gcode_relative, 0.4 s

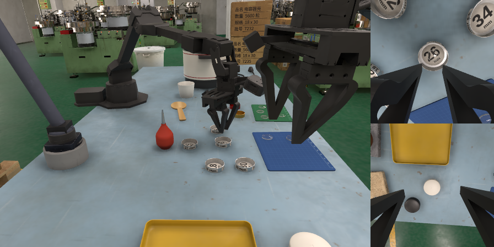R 416 -316 219, -6 -1 -100, 0 100 -1, 66. L 412 31 53, 4 -5 -100, 65 76 -1, 24. Camera 289 -582 340, 3 91 -40, 100 -5 -4

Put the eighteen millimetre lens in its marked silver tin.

T2 G91 G1 X2.1 Y0.5 Z-16.7 A-0.9 B-1.3 C-2.0 S24.4
